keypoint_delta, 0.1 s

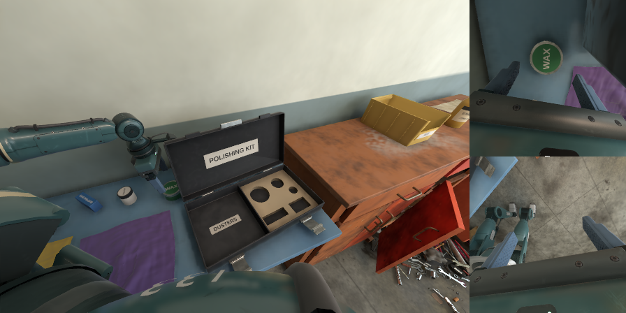R 405 238 91, 0 100 0, 100 0 -9, 110. L -246 435 384, 14 99 4, 22 0 -98, 90. Base. Head 20 41. Camera 531, 0 66 75, 100 0 0

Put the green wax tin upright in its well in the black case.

R500500500 L501504501498501500502501500 B500500500 E499500
